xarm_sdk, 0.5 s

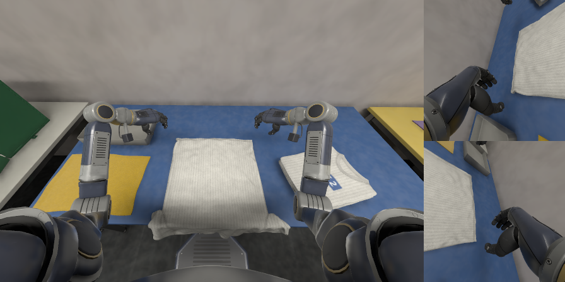R 554 -241 206, 26 0 -97, 56 82 15, 49, tips 15 14 124, 21 79 125, 3 79 125, -13 80 122, -28 82 109. L 553 250 206, 26 0 -97, -55 82 -15, 50, tips 15 -14 124, 21 -79 125, 4 -79 125, -13 -80 122, -28 -82 109. Base. Head 0 52. Camera 109 0 689, 61 0 -79, 0 -100 0
right.set_servo_cartesian([554.1, -240.6, 206.0, 171.3, 12.3, 144.0])
right.set_gripper_position(438)
right.move_thumb(14.8, 14.5, 124.4)
right.move_index(21.2, 78.9, 125.4)
right.move_middle(3.5, 79.1, 125.2)
right.move_ring(-12.6, 79.5, 121.7)
right.move_little(-27.5, 81.6, 109.3)
left.set_servo_cartesian([552.6, 250.1, 205.8, -171.4, 12.4, -144.0])
left.set_gripper_position(441)
left.move_thumb(14.9, -14.3, 124.4)
left.move_index(20.9, -79.0, 125.0)
left.move_middle(3.6, -79.4, 125.0)
left.move_ring(-12.8, -79.5, 121.6)
left.move_little(-27.8, -81.5, 109.4)
base.move(0.0, 0.0, 0.0)
head.move(0.1, 52.0)

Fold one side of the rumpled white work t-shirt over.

right.set_servo_cartesian([554.3, -240.2, 155.1, 171.3, 12.3, 144.0])
right.set_gripper_position(437)
right.move_thumb(14.9, 14.1, 124.4)
right.move_index(21.2, 79.0, 125.4)
right.move_ring(-12.5, 79.6, 121.7)
right.move_little(-27.6, 81.8, 109.3)
left.set_servo_cartesian([553.1, 249.4, 154.8, -171.3, 12.4, -144.0])
left.set_gripper_position(440)
left.move_thumb(15.1, -14.6, 124.4)
left.move_index(20.9, -79.2, 125.1)
left.move_ring(-12.7, -79.7, 121.7)
left.move_little(-27.8, -81.7, 109.4)
base.move(-0.2, -0.1, 0.0)
